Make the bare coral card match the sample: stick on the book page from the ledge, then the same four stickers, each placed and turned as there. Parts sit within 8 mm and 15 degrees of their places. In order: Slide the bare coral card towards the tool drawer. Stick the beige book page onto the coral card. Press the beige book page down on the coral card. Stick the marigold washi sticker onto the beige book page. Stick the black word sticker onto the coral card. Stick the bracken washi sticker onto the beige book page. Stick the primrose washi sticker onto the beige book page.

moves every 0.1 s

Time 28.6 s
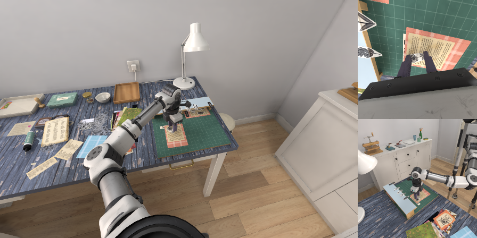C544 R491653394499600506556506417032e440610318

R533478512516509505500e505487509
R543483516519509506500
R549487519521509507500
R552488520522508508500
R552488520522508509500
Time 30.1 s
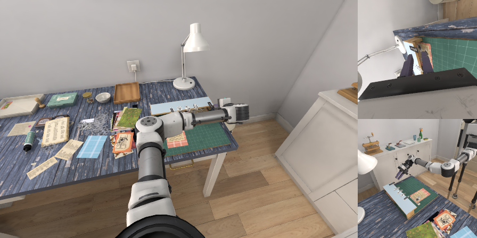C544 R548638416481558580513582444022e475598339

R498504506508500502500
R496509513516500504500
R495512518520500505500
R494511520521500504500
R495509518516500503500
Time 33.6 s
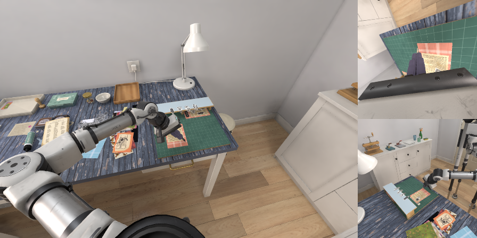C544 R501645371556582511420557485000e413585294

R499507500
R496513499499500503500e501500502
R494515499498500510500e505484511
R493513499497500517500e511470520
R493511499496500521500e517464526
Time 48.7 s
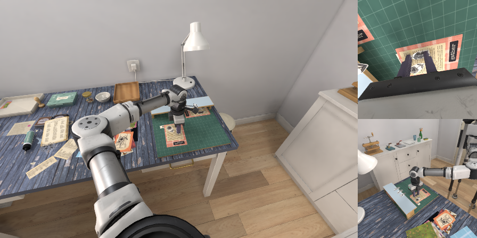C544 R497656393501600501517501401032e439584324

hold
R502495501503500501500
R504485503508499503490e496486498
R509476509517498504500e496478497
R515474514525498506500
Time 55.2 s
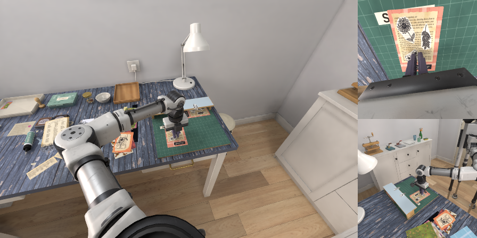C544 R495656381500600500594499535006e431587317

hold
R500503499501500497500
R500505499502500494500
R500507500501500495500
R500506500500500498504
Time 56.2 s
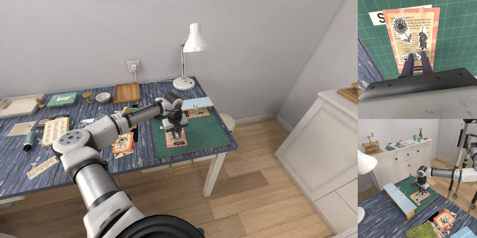C544 R496657381506600502594493535020e430589316

R502505501500500500505
R503505501
R502505501
hold
hold
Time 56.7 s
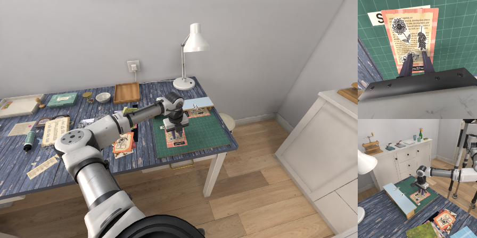C544 R497657381506600502594494535025e431589316

R501500501500500500500
R500496501499500501507
R493496498498500504500e501491502
R486499495498500506500e499490500
R488505496499500505500e499496499
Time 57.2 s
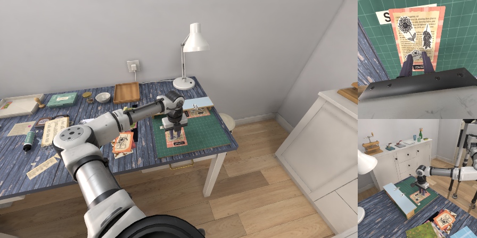C544 R493656380500600500594501535030e431587317

R494508499e500501500
R499506500500500499500
R499504500501500497500
hold
hold
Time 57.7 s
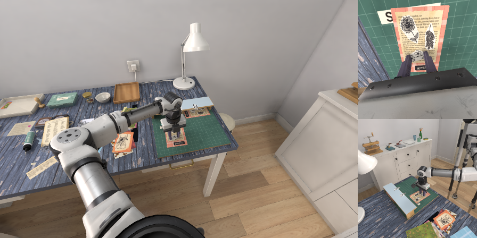C544 R492657380502600501594498535032e429587316

hold
R500493500502500501500
R500481499504500502540
R502463497510500503540e491477493
R504451494516499504540e489467488
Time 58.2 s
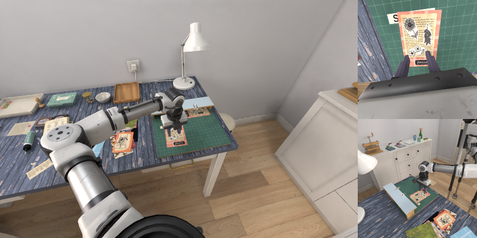C544 R493646379498599511594498535049e428582314

R506444492520500505540
R507445492521500505540
R506455493518500504540
R504468494513500503500e496480491
R502483497
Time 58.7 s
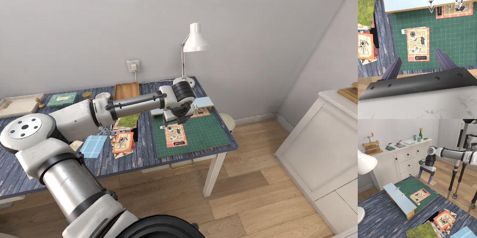C544 R496623375490591541594495534095e423568307

R501494500502500500500
hold
hold
hold
hold
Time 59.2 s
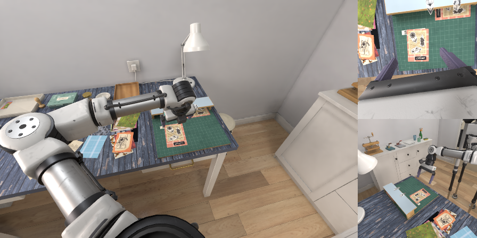C544 R496622376491591541594494534110e423567307

hold
hold
hold
hold
hold
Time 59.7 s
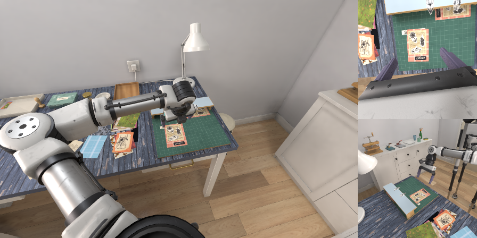C544 R496622376491591541594494534110e423567307

done
